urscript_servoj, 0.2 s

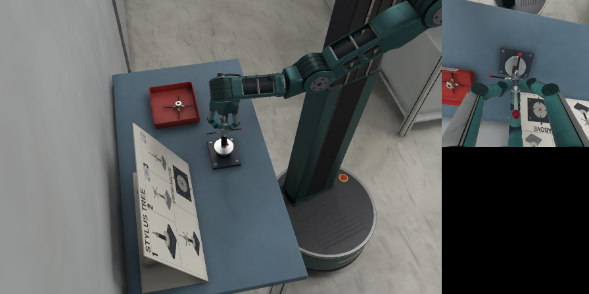R joints 104 50 46 -39 -109 -76, -113 -491 169, 0 -1 -100, 80 -60 1, 10, tips 0 -13 151, 12 7 151, -11 7 151. Torso joints 823. Base. Camera 664 -918 1254, -52 28 -81, 46 89 1
servoj([1.8226, 0.8800, 0.7992, -0.6729, -1.9023, -1.3258])
rq_move(237)
set_thumb([0.000, -0.013, 0.151])
set_index([0.012, 0.007, 0.151])
set_middle([-0.011, 0.007, 0.151])
set_torso([0.823])
set_base([0.000, 0.000, 0.0000])

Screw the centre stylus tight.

servoj([1.8177, 0.8636, 0.8366, -0.6892, -1.8900, -1.3834])
set_thumb([0.000, -0.014, 0.151])
set_index([0.013, 0.007, 0.151])
set_middle([-0.012, 0.007, 0.151])
